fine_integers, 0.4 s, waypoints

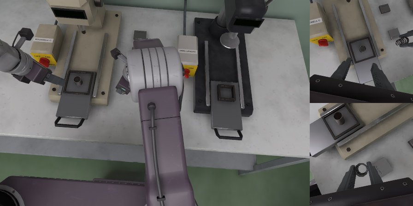R 518 -12 100, 13 33 -93, 94 -34 1, 32. L 484 204 201, 28 -17 -94, -51 -86 0, 56. Camera 132 -134 865, 39 -1 -92, 7 -100 4
51818,-1246,9973,-23724,-16762,-4452,3195,48393,20413,20061,29088,-7914,4930,5644

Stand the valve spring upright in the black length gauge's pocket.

52738,-15106,14345,-27354,-11322,-5006,19,48406,20336,20078,29109,-7925,4936,5644
